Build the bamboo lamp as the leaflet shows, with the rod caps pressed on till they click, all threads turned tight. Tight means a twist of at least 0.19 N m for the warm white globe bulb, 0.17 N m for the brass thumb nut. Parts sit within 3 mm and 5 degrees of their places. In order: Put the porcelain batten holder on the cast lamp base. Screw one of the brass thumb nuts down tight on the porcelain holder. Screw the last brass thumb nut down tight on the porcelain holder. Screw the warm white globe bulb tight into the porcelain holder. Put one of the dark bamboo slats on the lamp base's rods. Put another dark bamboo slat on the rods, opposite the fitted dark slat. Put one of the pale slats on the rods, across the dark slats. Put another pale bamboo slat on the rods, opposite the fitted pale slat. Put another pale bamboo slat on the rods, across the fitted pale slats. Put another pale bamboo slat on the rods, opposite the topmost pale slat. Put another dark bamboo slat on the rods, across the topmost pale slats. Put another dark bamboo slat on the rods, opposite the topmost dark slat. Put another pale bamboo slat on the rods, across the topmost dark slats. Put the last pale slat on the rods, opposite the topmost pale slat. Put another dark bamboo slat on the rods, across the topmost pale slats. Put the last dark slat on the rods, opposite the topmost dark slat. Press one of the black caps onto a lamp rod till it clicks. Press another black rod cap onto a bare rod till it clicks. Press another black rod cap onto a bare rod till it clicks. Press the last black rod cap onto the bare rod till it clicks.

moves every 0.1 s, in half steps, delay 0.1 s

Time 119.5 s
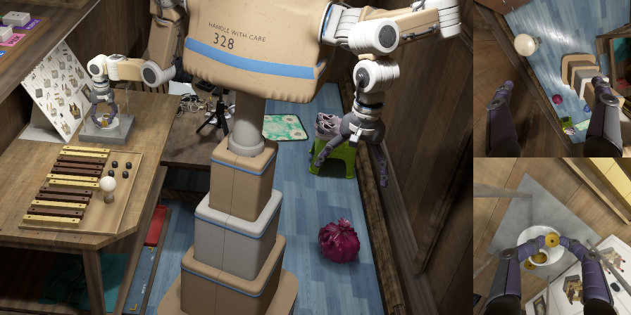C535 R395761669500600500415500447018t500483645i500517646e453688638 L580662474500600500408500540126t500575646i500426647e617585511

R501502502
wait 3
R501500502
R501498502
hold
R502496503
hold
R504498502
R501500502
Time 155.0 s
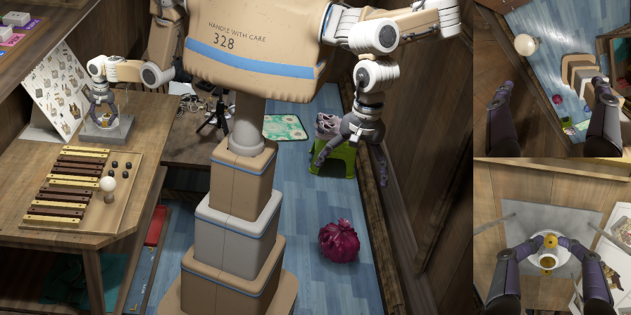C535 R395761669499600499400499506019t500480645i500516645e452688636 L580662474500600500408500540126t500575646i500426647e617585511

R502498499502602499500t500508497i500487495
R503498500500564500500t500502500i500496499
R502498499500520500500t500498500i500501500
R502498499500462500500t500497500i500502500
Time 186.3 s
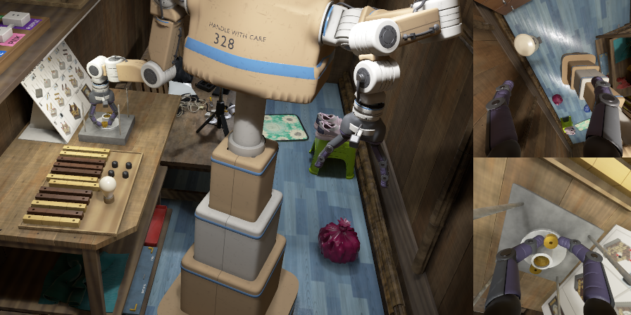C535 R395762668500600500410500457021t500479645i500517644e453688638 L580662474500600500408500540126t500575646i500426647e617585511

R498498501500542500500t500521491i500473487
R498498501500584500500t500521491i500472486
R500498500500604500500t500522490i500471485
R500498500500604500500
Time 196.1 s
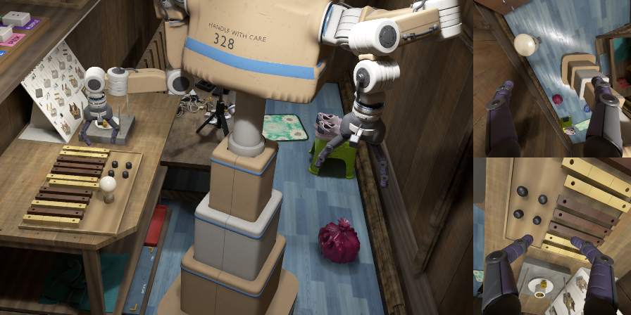C535 R405748614500600500405500467062t500460646i500539647e471689630 L580662474500600500408500540126t500575646i500426647e617585511

R531486385499432498500
R529486386497432500500
R531488385497432500500
R532494396497436500500
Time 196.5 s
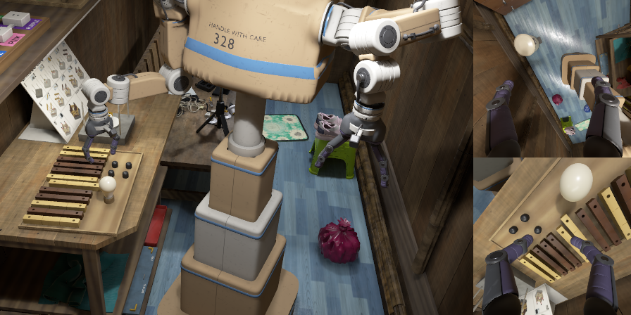C535 R412746589500600500432500427062t500460646i500539647e468689630 L580662474500600500408500540126t500575646i500426647e617585511

R528500414497446500500
R522506441497460500500
R513508464499472498500
R508506480499484498500
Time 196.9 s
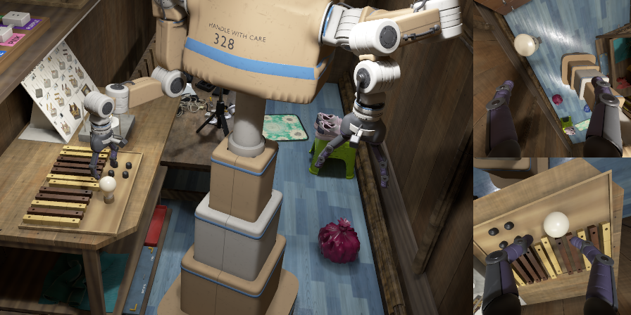C535 R418747572500600500463500407062t500460646i500539647e462689624 L580662474500600500408500540126t500575646i500426647e617585511

R506504491500492500500
R502500496498496501500
hold
hold
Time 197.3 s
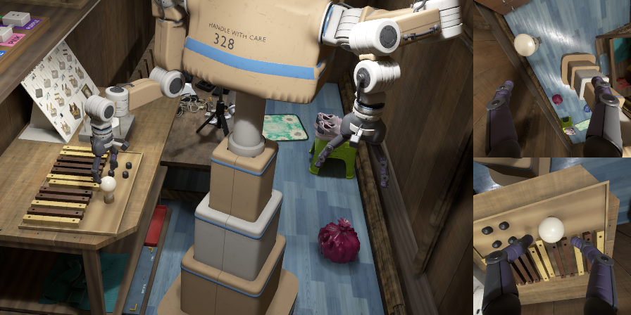C535 R419747570500600500467500406062t500460646i500539647e462689623 L580662474500600500408500540126t500575646i500426647e617585511

hold
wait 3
R501520502
R501540502
R500544503
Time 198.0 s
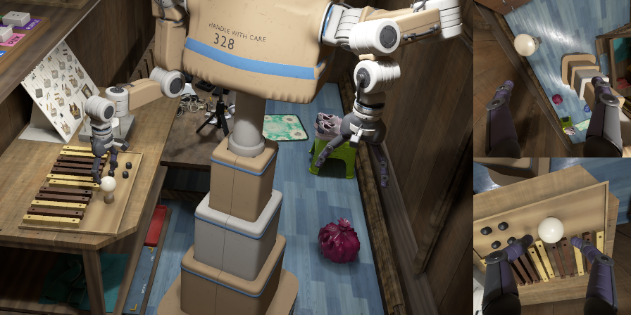C535 R419749570500600500467500406062t500460646i500539647e462689623 L580662474500600500408500540126t500575646i500426647e617585511

R500538503t500505500i500495500
R500524503
R500508503t500505500i500495500
Rt500505500i500495500
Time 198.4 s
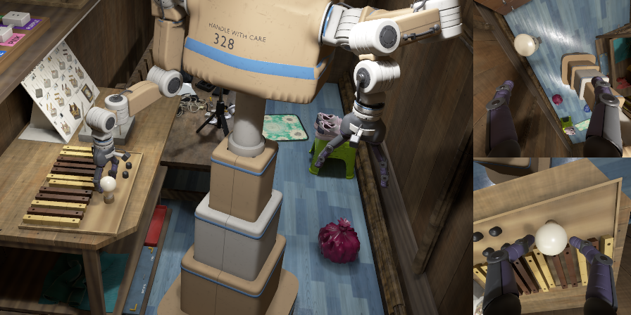C535 R419757570500600500467500406056t500464646i500536647e460689624 L580662474500600500408500540126t500575646i500426647e617585511

Rt500505500i500495500
Rt500505500i500495500
Rt500504499i500494499
Rt500510497i500485496
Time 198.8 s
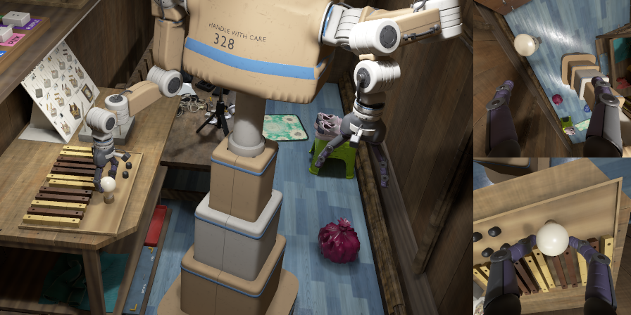C535 R419757570500600500467500406048t500468647i500533647e460689624 L580662474500600500408500540126t500575646i500426647e617585511

Rt500516496i500476493
Rt500517495i500474492
Rt500518495i500474492
R500490503
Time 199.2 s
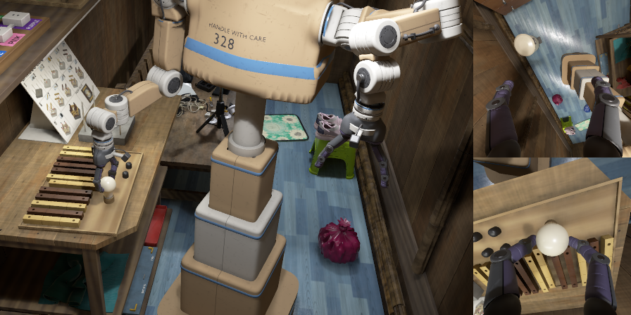C535 R419757570500600500467500406046t500469646i500531646e460689624 L580662474500600500408500540126t500575646i500426647e617585511

R500478503
R501462502
R501448502
R500448503
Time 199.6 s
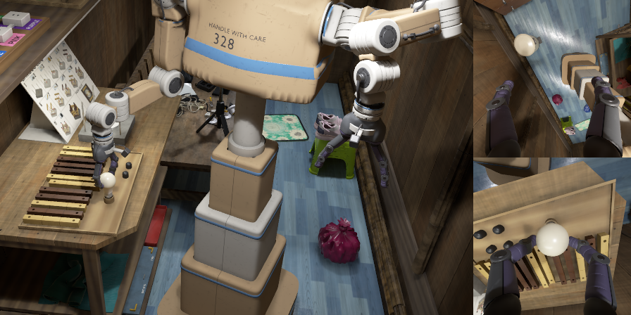C535 R419752570500600499467499406045t500469646i500531646e461689624 L580662474500600500408500540126t500575646i500426647e617585511

R500460503
R500476503
hold
hold
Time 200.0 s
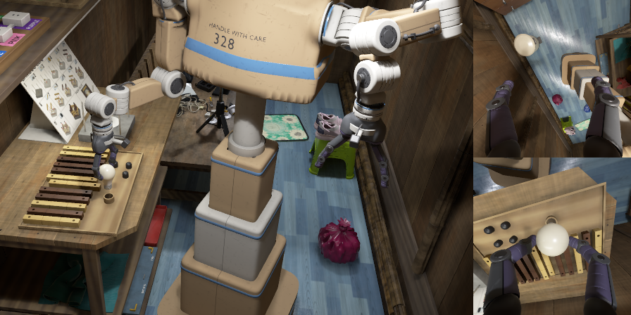C535 R419745570500600499467499406045t500469646i500531646e463689623 L580662474500600500408500540126t500575646i500426647e617585511

hold
hold
R492496523500494500500
R483494549500490500500
R476492581500484500500
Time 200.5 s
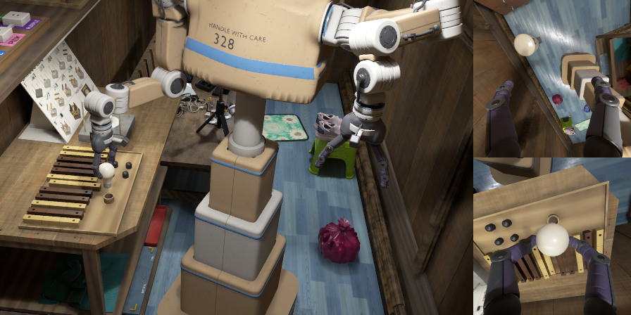C535 R418745573500600500469500405045t500469646i500531646e463689623 L580662474500600500408500540126t500575646i500426647e617585511

R470490602500478500500
R464490616500476500500
R461490621500474500500
R462490623503474500500
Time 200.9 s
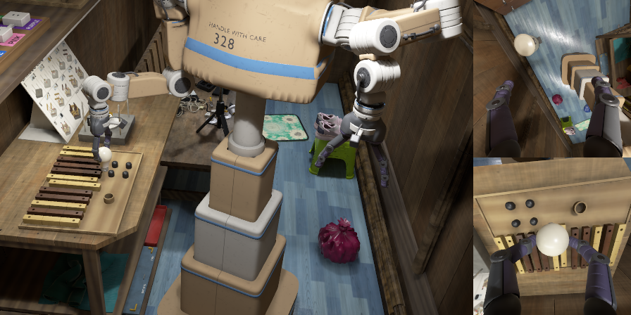C535 R412743594500600499484499401045t500469646i500531646e470689626 L580662474500600500408500540126t500575646i500426647e617585511

R463488624503474500500
R466488625501474502500
R471488621501474502500
R474488626503474500500
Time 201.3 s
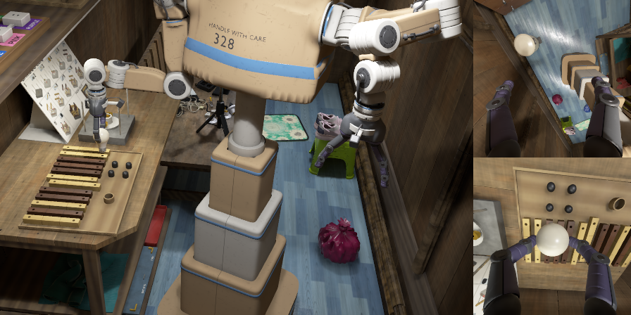C535 R404741620500600498503498400045t500469646i500531646e471689621 L580662474500600500408500540126t500575646i500426647e617585511

R477488627503474500500
R480488627503474500500
R481490629503474500500
R481490626503476500500
